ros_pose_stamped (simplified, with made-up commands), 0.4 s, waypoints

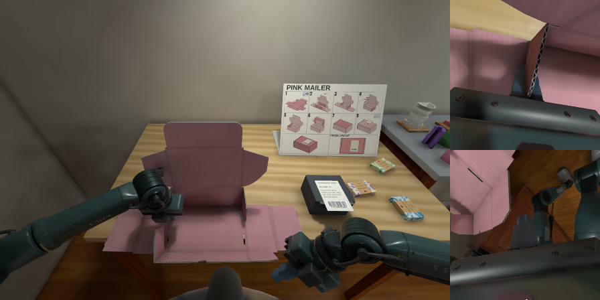R 277 -125 49, -2 59 -81, -48 -72 -50, 0. L 451 172 17, 22 -1 -97, -3 -100 0, 3. Base. Head 0 40. Camera 112 0 574, 77 0 -64, 0 -100 0
right_pose: {position: {x: 0.2767, y: -0.1255, z: 0.0495}, orientation: {x: -0.922, y: 0.234, z: 0.088, w: 0.295}}
right_gripper: {position: 0.0000}
left_pose: {position: {x: 0.4514, y: 0.1720, z: 0.0168}, orientation: {x: 0.994, y: -0.013, z: 0.112, w: 0.003}}
left_gripper: {position: 0.0025}
base: {forward: 0.0000, left: 0.0000, turn_left: 0.000}
head: {pan: 0.001, tilt: 0.701}

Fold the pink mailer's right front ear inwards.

right_pose: {position: {x: 0.3509, y: -0.1090, z: 0.0476}, orientation: {x: -0.923, y: 0.235, z: 0.089, w: 0.291}}
right_gripper: {position: 0.0003}
left_pose: {position: {x: 0.4494, y: 0.1716, z: 0.0029}, orientation: {x: 0.995, y: -0.018, z: 0.098, w: 0.006}}
left_gripper: {position: 0.0000}
head: {pan: 0.002, tilt: 0.701}
